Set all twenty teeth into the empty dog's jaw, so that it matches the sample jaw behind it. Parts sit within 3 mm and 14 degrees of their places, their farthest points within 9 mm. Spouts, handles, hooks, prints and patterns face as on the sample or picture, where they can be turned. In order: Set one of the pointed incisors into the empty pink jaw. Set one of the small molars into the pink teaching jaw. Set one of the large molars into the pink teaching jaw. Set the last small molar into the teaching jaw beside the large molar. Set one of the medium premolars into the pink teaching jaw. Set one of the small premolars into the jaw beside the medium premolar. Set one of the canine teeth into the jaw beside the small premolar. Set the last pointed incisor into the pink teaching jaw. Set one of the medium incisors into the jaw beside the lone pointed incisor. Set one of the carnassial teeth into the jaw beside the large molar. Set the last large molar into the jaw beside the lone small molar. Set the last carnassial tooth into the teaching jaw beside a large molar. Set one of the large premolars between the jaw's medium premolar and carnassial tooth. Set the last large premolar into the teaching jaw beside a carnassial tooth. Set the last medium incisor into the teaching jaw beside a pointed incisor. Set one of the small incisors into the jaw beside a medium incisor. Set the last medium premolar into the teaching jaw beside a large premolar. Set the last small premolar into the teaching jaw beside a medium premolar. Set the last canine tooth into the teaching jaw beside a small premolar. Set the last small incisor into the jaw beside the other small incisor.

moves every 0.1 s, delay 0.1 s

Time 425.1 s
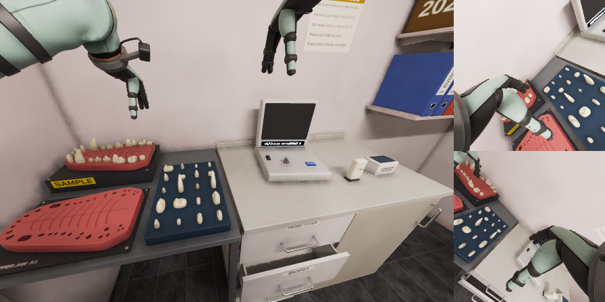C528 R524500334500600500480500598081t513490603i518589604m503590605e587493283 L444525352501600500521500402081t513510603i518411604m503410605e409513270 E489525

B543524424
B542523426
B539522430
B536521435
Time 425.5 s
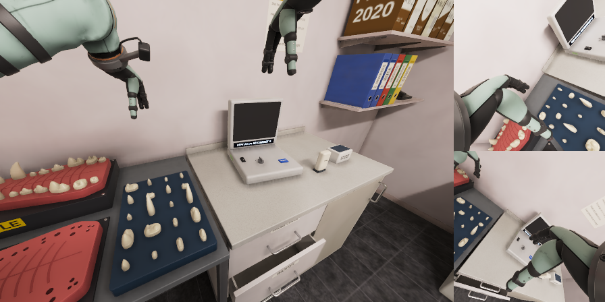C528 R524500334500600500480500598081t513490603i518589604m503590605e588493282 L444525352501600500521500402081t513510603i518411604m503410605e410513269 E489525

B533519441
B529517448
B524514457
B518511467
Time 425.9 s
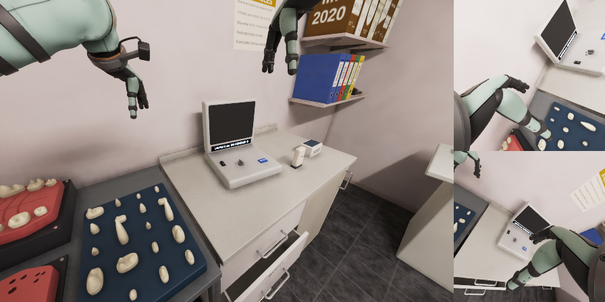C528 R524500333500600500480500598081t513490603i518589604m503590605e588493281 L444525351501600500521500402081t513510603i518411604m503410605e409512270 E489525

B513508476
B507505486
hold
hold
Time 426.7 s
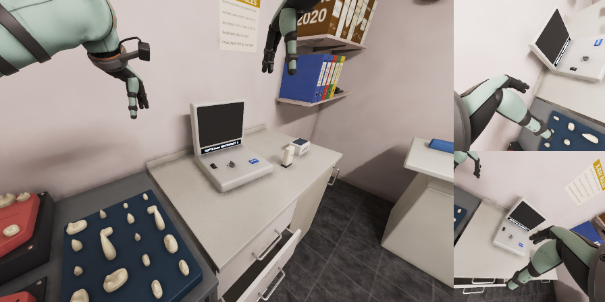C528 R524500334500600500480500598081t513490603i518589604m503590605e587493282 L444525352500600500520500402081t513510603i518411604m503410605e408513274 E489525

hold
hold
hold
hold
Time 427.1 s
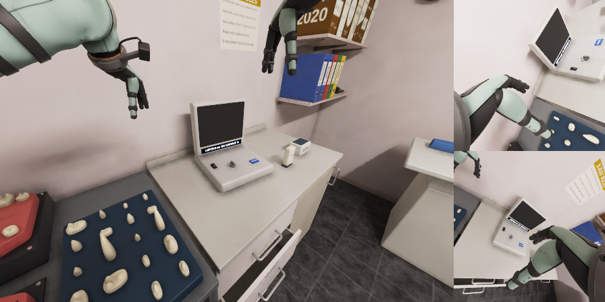C528 R524500333500600500480500598081t513490603i518589604m503590605e587493282 L444525352500600500521500402081t513510603i518411604m503410605e409513274 E489525

E504501
E522506
E551514
E584523
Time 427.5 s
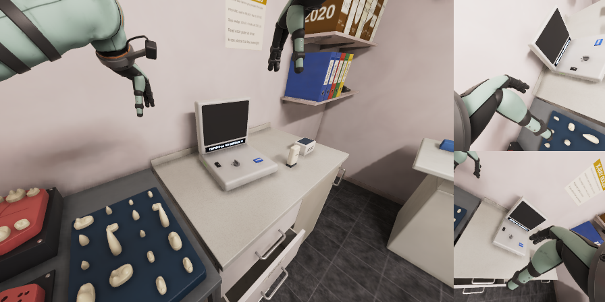C529 R529499332500600500485500599081t513490603i518589604m503590605e589493278 L450525355500600500516500401081t513510603i518411604m503410605e411512279 E492526

E613530
E634536
E645539
E644539
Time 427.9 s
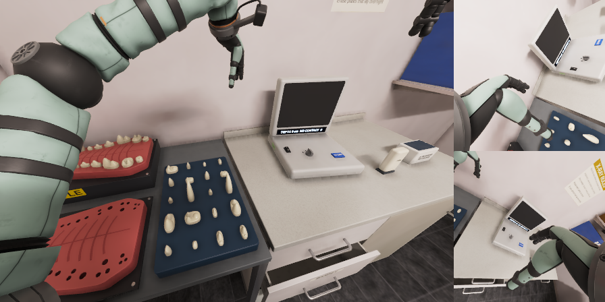C536 R576497308500600500533500594081t513490603i518589604m503590605e603490231 L517522365500600500467500406081t513510603i518411604m503410605e447509316 E520533

E632536
E610530
E579521
hold
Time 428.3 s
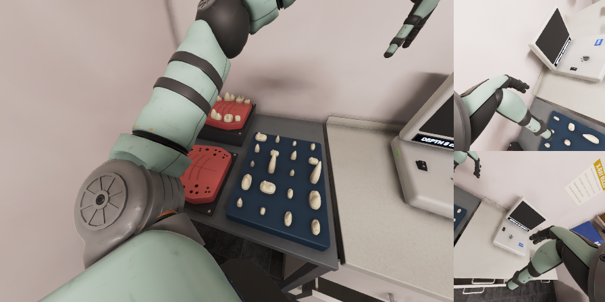C544 R608494257500600500579500562081t513490603i518589604m503590605e590487178 L588519337500600500422500438081t513510603i518411604m503410605e503507334 E552542

hold
hold
hold
hold
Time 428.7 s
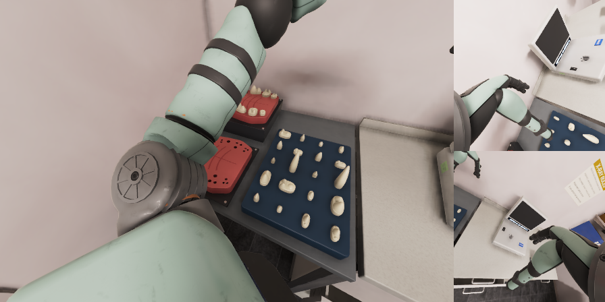C545 R610493246500600500585500553081t513490603i518589604m503590605e584487169 L599519328500600500416500446081t513510603i518411604m503410605e514506334 E558544

hold
hold
hold
hold
Li501500500m501500500
Li502500500
Lm502500500
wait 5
L500499501500500499500
L503498503501500497500
L507497506502499495500
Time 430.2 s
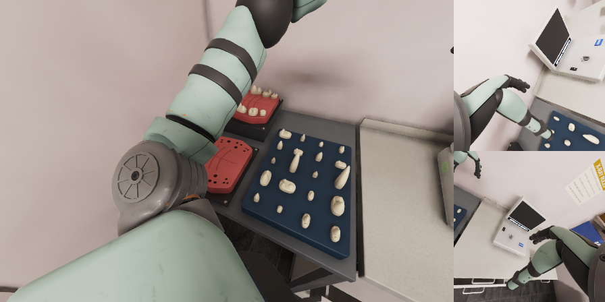C545 R610493246500600500585500553081t513490603i518589604m503590605e584487169 L599519328501600500415500447081t513510603i520411604m505410605e514506334 E558544

L510497510502499493500e500502501
L514495513503499490500e499500501
L517493517505500487500e499503503
L519491520507501485500e499506505
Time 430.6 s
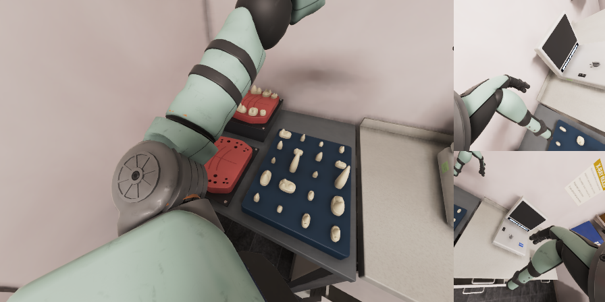C545 R610493246500600500585500553081t513490603i518589604m503590605e584487169 L605517333511599503417511446081t513510603i520411604m505410605e514507334 E558544

L521488523510502483500e499506505
L522484525513503482500e499504504
L522481526516505481500e498506505
L521478526520507480500e497509507
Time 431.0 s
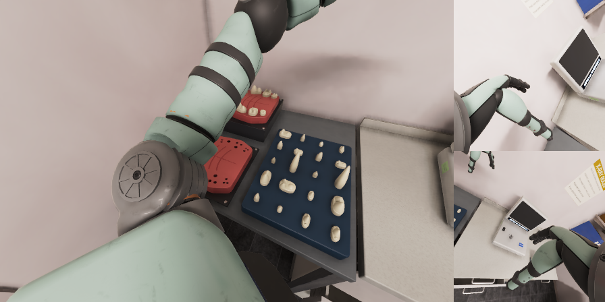C545 R610493246500600500585500553081t513490603i518589604m503590605e584487169 L615513344534592517421538452081t513510603i520411604m505410605e513509336 E558544

L519476523524509480500e498509507
L517475518528512481500e497509507
L514477512532515483500e497508507
L510482504535518486500e496508507
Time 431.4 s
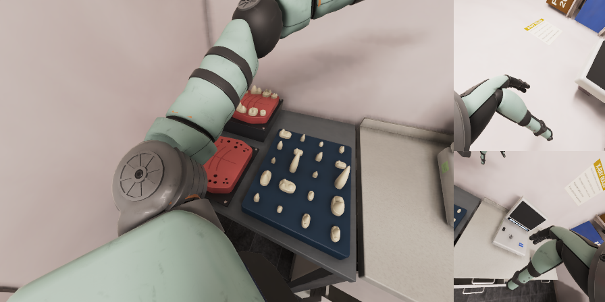C545 R610493246500600500585500553081t513490603i518589604m503590605e584487169 L625502355562569539432571482081t513510603i520411604m505410605e512512338 E558544

L507490496538520490500e497508506
L503501489540522494500
L499514484541524499500
L495529481541526503500e497509506
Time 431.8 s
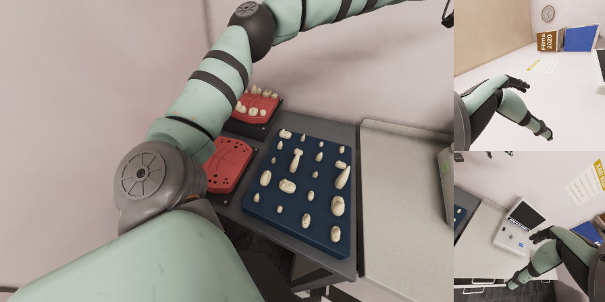C545 R610493246500600500585500553081t513490603i518589604m503590605e584487169 L630497354583533546447573544081t513510603i520411604m506410605e510515341 E558544

L489544481540528508500e497510506
L481558485538528513500e498510507
L473567491535528518500e497509506
L465573498532528523500e498508504
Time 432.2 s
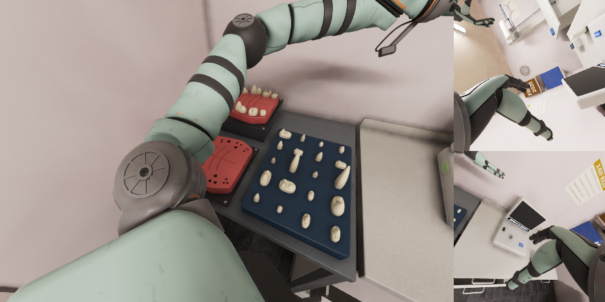C545 R610493246500600500585500553081t513490603i518589604m503590605e584487169 L626515346595521525470525592081t513510603i520411604m506410605e507519345 E558544

L457574506527526527500e498508503
L449572513523524529500e499509504
L443565518519521531500e499506503
L439556521515517533500e499507503
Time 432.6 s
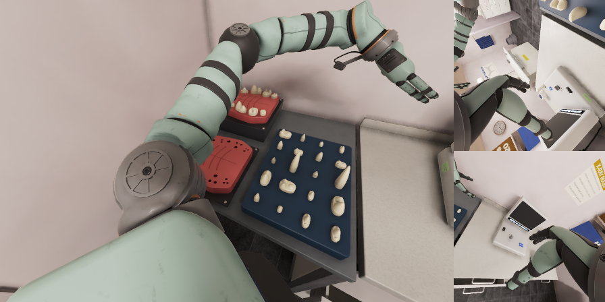C545 R610493246500600500585500553081t513490603i518589604m503590605e584487169 L608549347587550502509480597081t513510603i520411604m506410605e504522347 E558544

L438546522511514533500e500507502
L439536522508510532500e502505502
L443526520505506530500e502505502
L448519517503503528500e501507502
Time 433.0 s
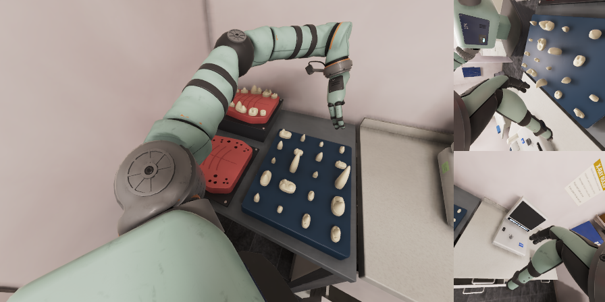C545 R610493246500600500585500553081t513490603i518589604m503590605e584487169 L580571357554584498541476588081t513510603i520411604m506410605e502524349 E558544

L455513514502501525500e500507501
L461508512502500522500e501504500
L467505509501499518500e501504501
L474502506501498515500e501503500
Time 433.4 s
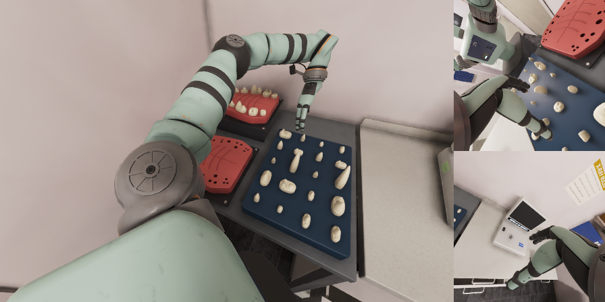C545 R610493246500600500585500553081t513490603i518589604m503590605e584487169 L559579364520598499550490586081t513510603i520411604m506410605e501526350 E558544

L480500503501497512500e502502500
L486499501500498508500e503503501
L491499500500499505500
hold
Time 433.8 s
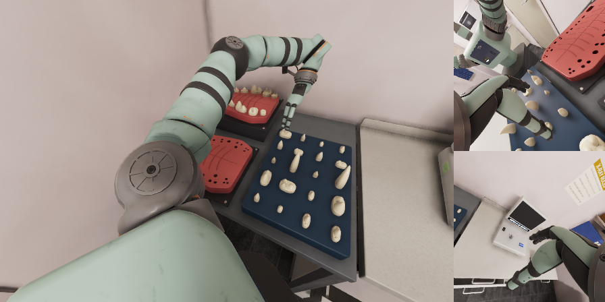C545 R610493246500600500585500553081t513490603i518589604m503590605e584487169 L549580366502600500548499588081t513510603i520411604m506410605e500527351 E558544

L498499499500500501500
hold
hold
hold
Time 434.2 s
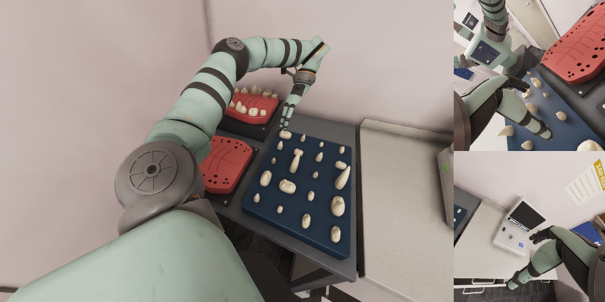C545 R610493246500600500585500553081t513490603i518589604m503590605e584487169 L548580367500600500547500588081t513510603i520411604m506410605e500528351 E558544

hold
L499498498
L498497497
hold
L499498498
hold
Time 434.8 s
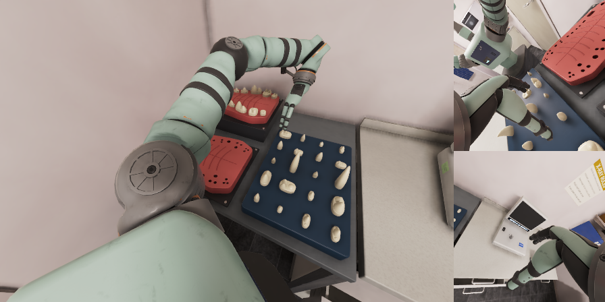C545 R610493246500600500585500553081t513490603i518589604m503590605e584487169 L548580366500600500547500588081t513510603i520411604m506410605e499527351 E558544

hold
L500512499t500496501i500508501m500505500
L500526499t500490501i500513501m500511500
L499535499t500489501i500514501m500512500
L499540499t500487500i500512500m500512500
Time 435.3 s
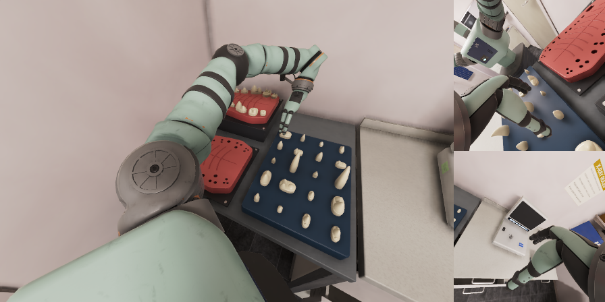C545 R610493246500600500585500553081t513490603i518589604m503590605e584487169 L548588366500600500547500588073t513504605i520421605m505417605e500531352 E558544

L499540499t500489500i500511500m500512500
L499537499t500488500i500511500m500512500
L499530499t500488500i500506500m500512500
L499523498t500495500i500505500m500505500
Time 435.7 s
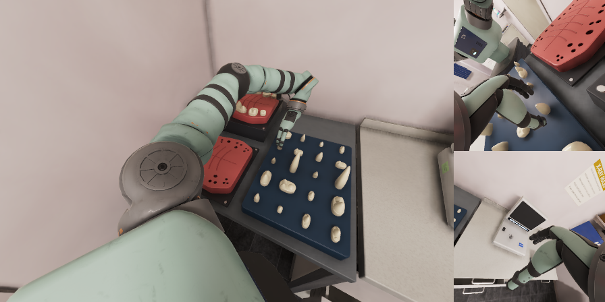C545 R610493246500600500585500553081t513490603i518589604m503590605e584487169 L548605366500600500547501588045t513491605i520434606m505432605e501541353 E558544

L499516498t500497500i500503500m500505500
L499511499t500497500
L499506499t500494499i500503499m500504499
L499502499t500499500i500501500m500501500
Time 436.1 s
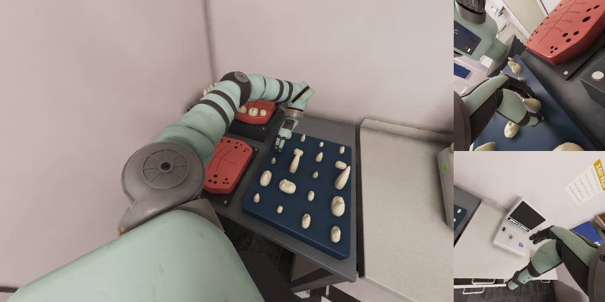C545 R610493246500600500585500553081t513490603i518589604m503590605e584487169 L548613366500600500547500588036t513486605i520438606m505438605e502546353 E558544

Lt500497500i500502500m500502500
Lt500492499i500505499m500504499
Lt501486498i500507499m500506499
Lt501489498i500505499m500504499
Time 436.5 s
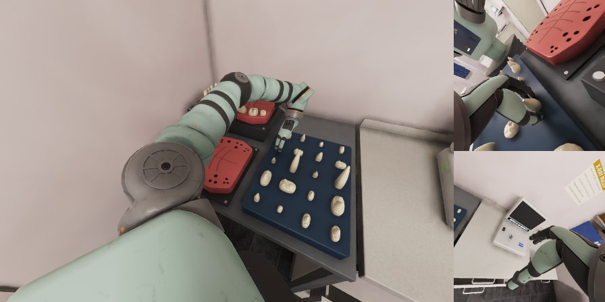C545 R611493246500600500585500553081t513490603i518589604m503590605e584487170 L548613367500600500547500588029t513482604i520441605m505441605e503546353 E558544

Li500504500m500503500
L499498499t500495499i500504500m500503500
L499496499t500495499m500504500
L499496499t500495499i499505499m500504499
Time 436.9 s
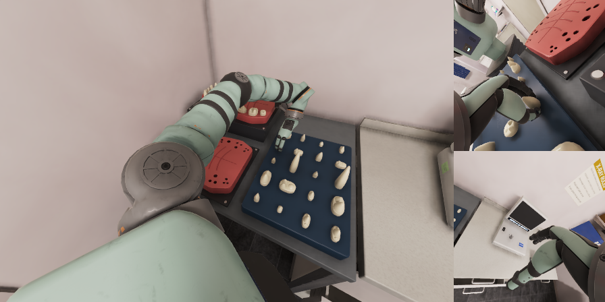C545 R610493246500600500585500553081t513490603i518589604m503590605e584487169 L548613367500600500547500588017t513475603i520445605m505445604e503546353 E558544

Lt501494499i499505499m500504499
L499497499t501495499m500503499
Lt501496500i500503500m500501500
hold
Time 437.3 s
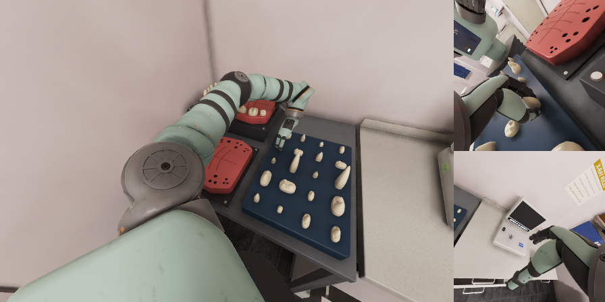C545 R610493246500600500585500553081t513490603i518589604m503590605e584487169 L548612367500600500547500588016t513475603i520446605m505447604e502546353 E558544

Lt500495499i500504499m500502500
L499493499t500494499
L499486499
L498479499
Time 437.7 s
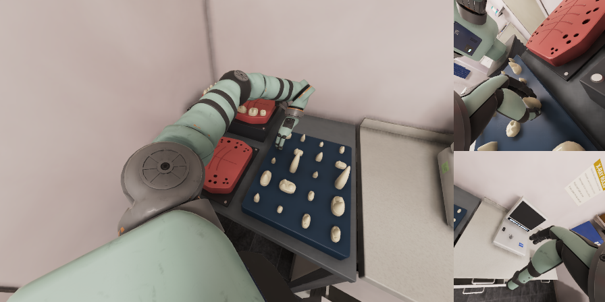C545 R610493246500600500585500553081t513490603i518589604m503590605e584487169 L548610367500600500547500588016t513475604i520446605m506447605e502545353 E558544

L494475499t501493498i499504499m500503499
L481478503500504500500
L466483507500507500500
L456488510500509500500
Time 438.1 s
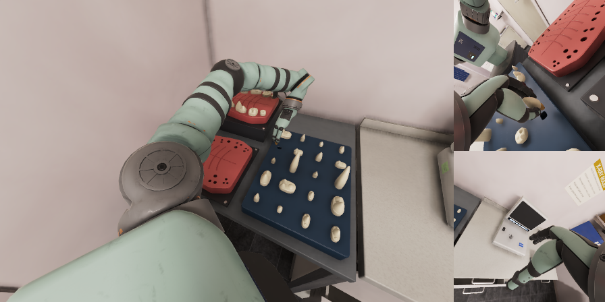C545 R610493246500600500585500553081t513490603i518589604m503590605e584487169 L543601368500600500551500586016t513475604i520446605m506447605e497539354 E558544

L450491512500511501500t502492498i499506499m499504499
L448493512500511501500t502490498
L448495512500511501500t502490497
L449496512500512501500i499507498m500504499
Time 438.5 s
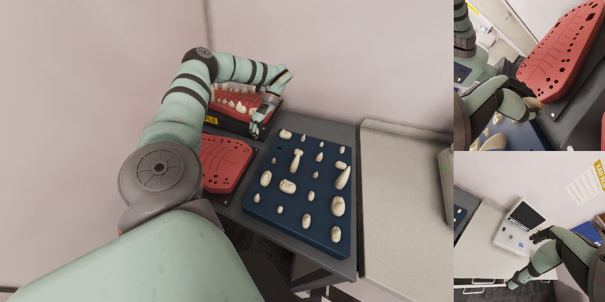C545 R610493246500600500585500553081t513490603i518589604m503590605e584487169 L521598373500600500564499577015t513474604i520446606m505448605e481532356 E558544

L449497512500512501500
L448497512500511500500
L448497513500511500500
L448496513500512501500
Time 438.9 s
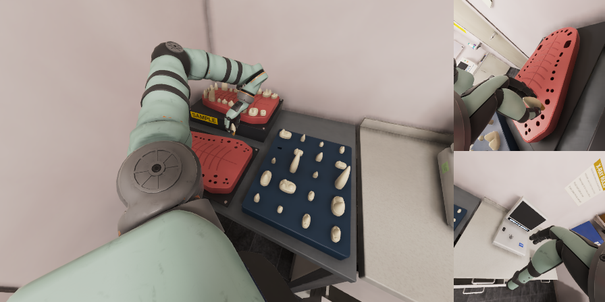C545 R611493246500600500585500553081t513490603i518589604m503590605e584487169 L498597379501600500576499565015t513474604i520446606m505448605e465528354 E558544

L448496512500512501500
L449497512500511501500
L449497512500511501500
L449496512501511501500
